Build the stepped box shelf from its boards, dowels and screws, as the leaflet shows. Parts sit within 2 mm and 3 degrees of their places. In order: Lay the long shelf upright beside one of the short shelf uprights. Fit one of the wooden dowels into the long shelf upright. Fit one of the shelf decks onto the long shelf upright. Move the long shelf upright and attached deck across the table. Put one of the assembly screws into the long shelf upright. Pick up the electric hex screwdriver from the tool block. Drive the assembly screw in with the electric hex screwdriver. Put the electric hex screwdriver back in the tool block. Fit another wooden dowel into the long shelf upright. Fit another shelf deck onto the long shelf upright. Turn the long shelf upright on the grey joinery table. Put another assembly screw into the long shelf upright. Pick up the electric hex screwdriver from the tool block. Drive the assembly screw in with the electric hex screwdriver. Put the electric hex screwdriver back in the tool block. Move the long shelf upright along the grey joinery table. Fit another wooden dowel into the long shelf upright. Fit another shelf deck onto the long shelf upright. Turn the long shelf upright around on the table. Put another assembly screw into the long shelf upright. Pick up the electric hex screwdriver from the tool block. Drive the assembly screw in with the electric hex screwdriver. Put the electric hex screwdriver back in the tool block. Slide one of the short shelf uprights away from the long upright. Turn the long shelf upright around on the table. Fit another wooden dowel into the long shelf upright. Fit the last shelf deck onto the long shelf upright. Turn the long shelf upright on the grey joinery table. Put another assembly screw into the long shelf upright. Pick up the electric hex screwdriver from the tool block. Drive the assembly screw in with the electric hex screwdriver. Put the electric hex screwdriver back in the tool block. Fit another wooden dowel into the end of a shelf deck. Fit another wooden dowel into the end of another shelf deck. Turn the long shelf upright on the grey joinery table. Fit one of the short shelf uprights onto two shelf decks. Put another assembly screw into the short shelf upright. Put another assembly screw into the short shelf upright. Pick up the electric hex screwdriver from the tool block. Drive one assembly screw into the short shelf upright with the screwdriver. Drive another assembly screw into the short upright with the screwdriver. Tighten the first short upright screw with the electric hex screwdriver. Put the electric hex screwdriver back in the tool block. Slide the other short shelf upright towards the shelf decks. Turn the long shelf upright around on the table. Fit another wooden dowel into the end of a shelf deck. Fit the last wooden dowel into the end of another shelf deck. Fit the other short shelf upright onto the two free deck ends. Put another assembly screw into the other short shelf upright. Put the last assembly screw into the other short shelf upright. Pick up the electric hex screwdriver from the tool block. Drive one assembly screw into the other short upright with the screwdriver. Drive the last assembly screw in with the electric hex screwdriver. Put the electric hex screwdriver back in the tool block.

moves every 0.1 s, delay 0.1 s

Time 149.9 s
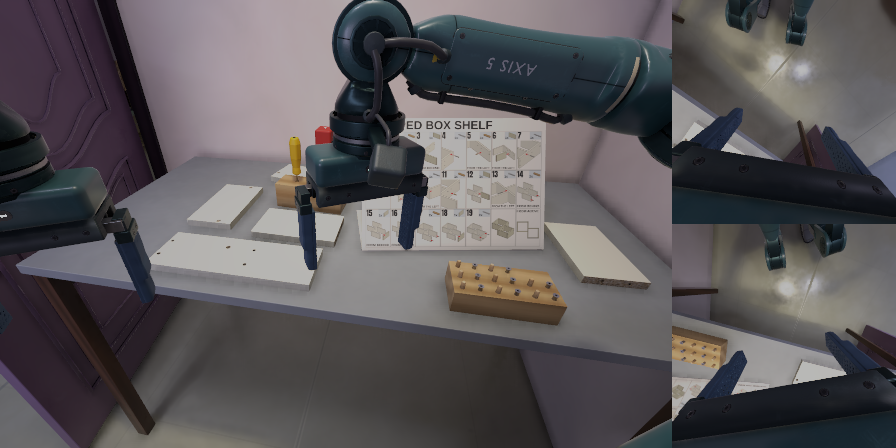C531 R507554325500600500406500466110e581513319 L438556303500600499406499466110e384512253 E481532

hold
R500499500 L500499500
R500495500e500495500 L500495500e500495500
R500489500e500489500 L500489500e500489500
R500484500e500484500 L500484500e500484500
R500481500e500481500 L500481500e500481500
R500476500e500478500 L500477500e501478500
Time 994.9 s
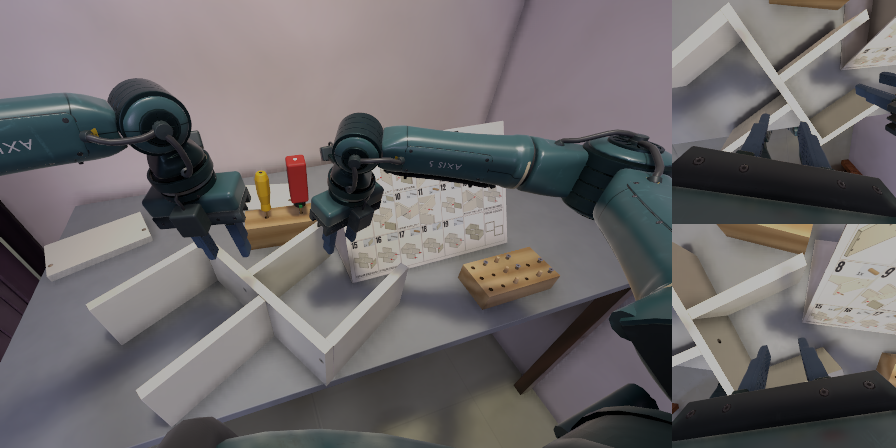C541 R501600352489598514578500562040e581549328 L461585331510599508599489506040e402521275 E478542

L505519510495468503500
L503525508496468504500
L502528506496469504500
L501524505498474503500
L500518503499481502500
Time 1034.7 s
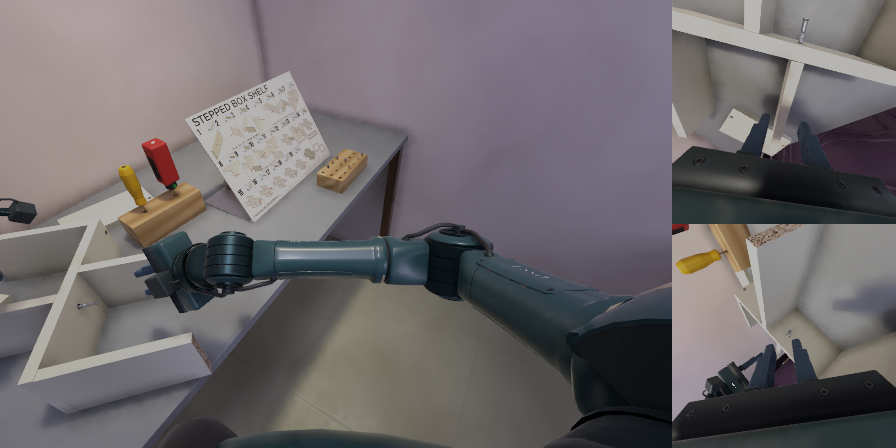C541 R420603332417551523538582457023e544578322 L362601323478597493529500404040e380531254 E478542

R560490487521482492500e557472509
R560492486521483492500e557471503
R558495486520484493500e555469498
R548497489517486494500
R535499492512489495500
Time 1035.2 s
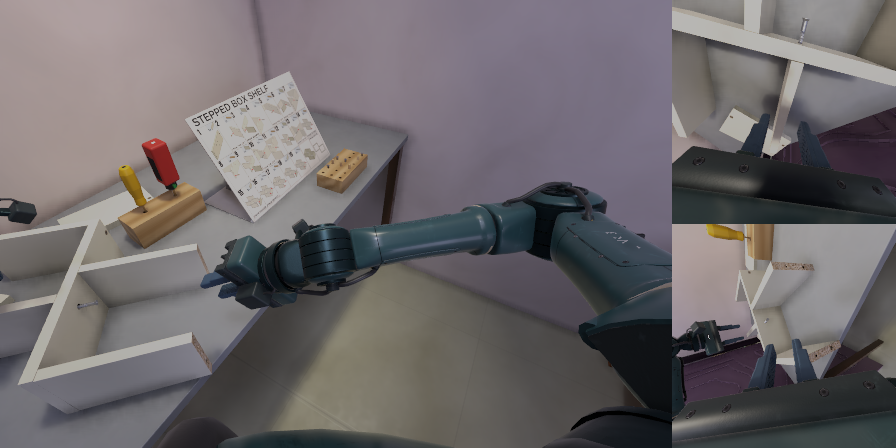C541 R452597325418554518556583505023e575563326 L362601323478597493529500404040e380531254 E478542

R519500496507494497500
hold
hold
hold
hold
B503497505
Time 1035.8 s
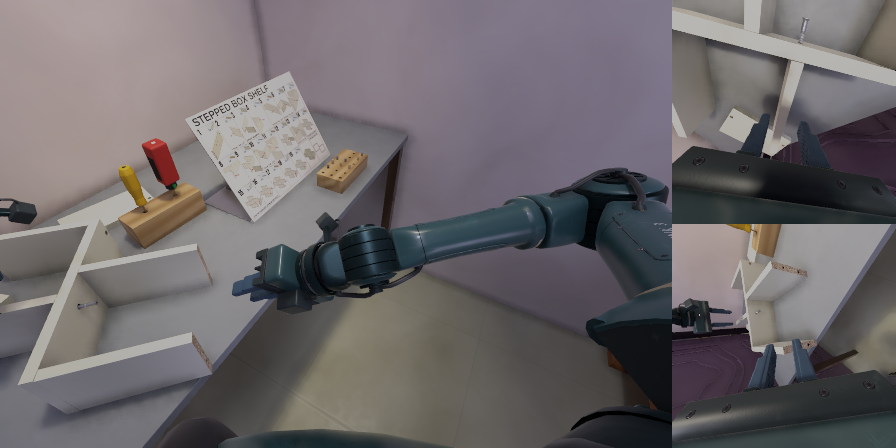C541 R464597322419556517558577525023e584558324 L362601323478597493529500404040e381531254 E478542

B509491513
B516484523
B523479532
B528474539
B532471545
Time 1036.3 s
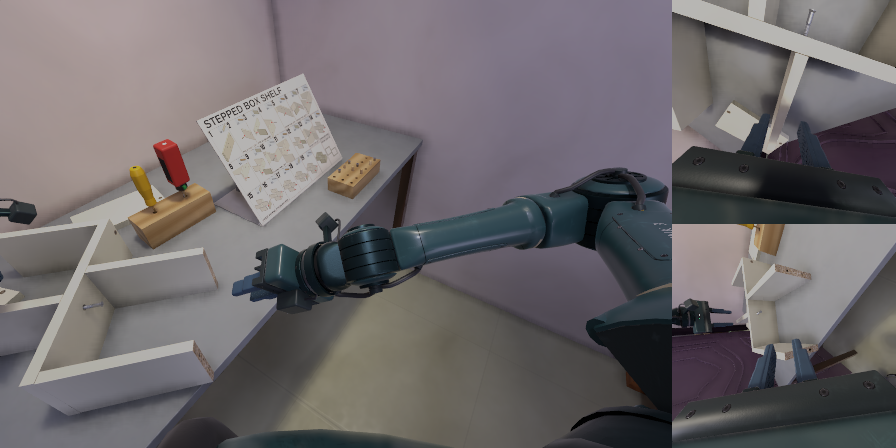C541 R464597323419556517558577525023e583558324 L362601323478597493529500404040e380531254 E478542

B534468549
B536467551
B536467551
B534469549
B531471544
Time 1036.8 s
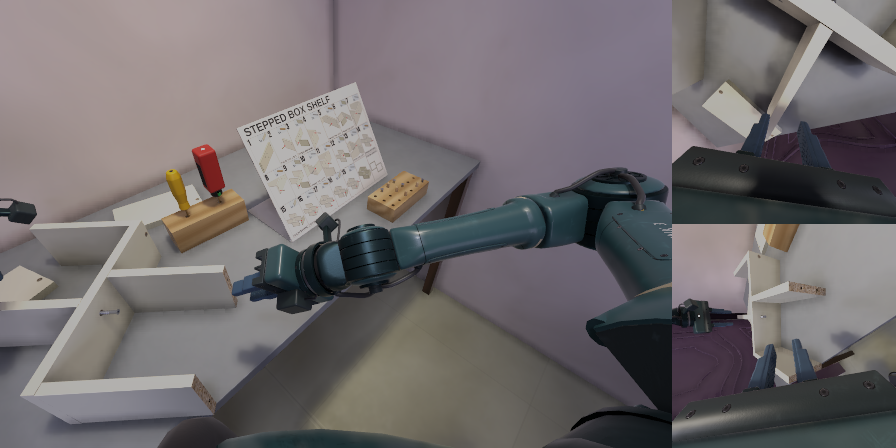C541 R464597323419556517558577525023e582558328 L362601323478597493529500404040e381531254 E478542

R500500499 B527475539
B522480532
B516485523
B510491514
hold
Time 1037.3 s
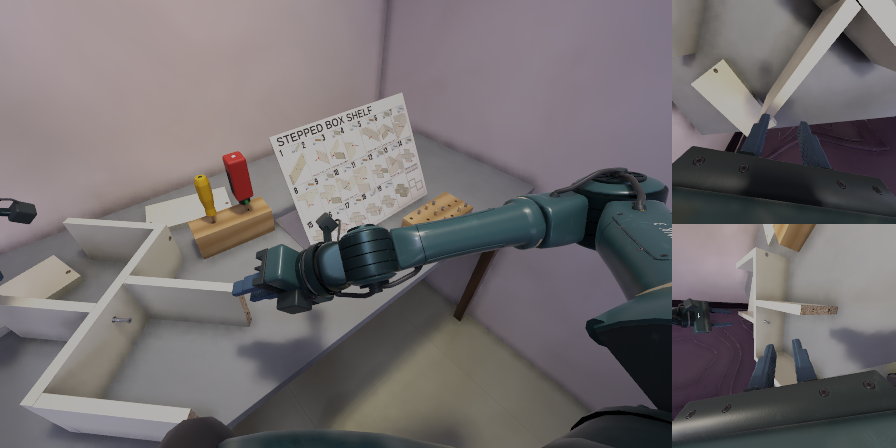C541 R464597322419556516558577525023e584558324 L362601323478597493529500404040e381531254 E478542

hold
hold
hold
hold
R498501517507501496540
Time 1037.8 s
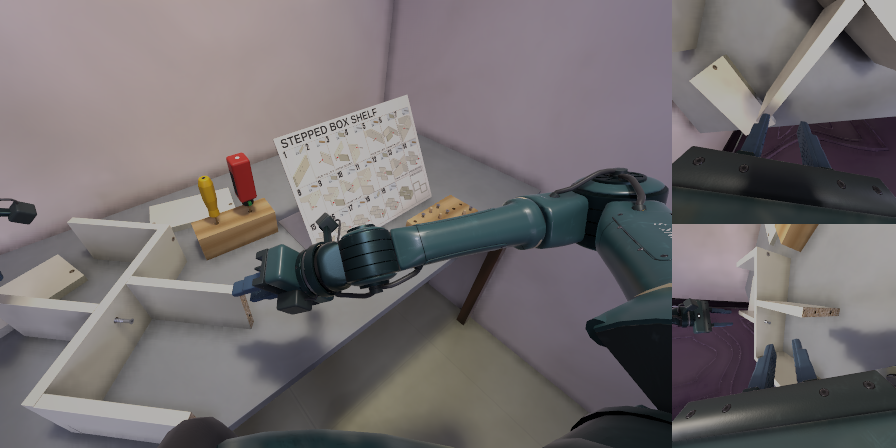C541 R464597322419556517558577525023e584558324 L362601323478597493529500404040e380531254 E478542

R495502535514501491540
R493504551520502486540e477483514
R493504560525502484536e471483514
R494503564527502483500e470486512
R496502565527503482500e470489510
